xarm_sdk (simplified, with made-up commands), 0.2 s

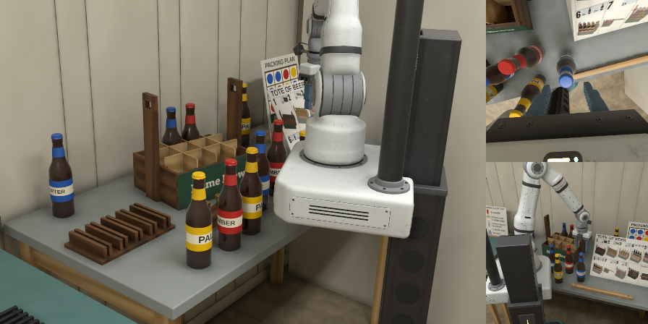R 153 -333 271, 0 0 -100, -55 -83 0, 56. Base. Camera -62 1393 733, 23 -91 -35, -97 -25 2
arm.set_servo_cartesian([153.1, -332.8, 271.1, 180.0, 0.0, -33.4])
arm.set_gripper_position(433)
base.move(0.0, 0.0, 0.0)

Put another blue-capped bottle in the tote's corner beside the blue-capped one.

arm.set_servo_cartesian([153.1, -330.6, 249.0, 180.0, 0.0, -33.4])
base.move(-0.2, 0.0, 0.0)
